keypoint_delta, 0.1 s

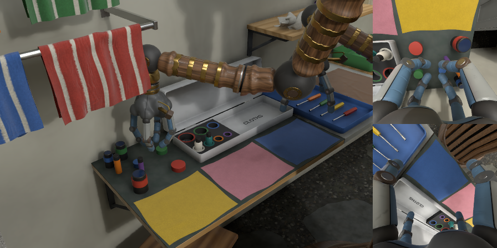R 390 590 1129, 0 100 0, -80 0 -61, 195, tips 0 -110 179, 109 0 179, 0 109 179, -109 0 179. L -137 647 964, -3 100 -6, -18 -7 -98, 33, tips 0 26 179, 27 0 179, 0 -27 179, -27 0 179. Base. Camera 1541, -2 52 86, 100 5 0

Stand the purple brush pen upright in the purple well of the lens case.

R500500500 L469503483500501505500500496i499500500m500500500r500500500 B500500500
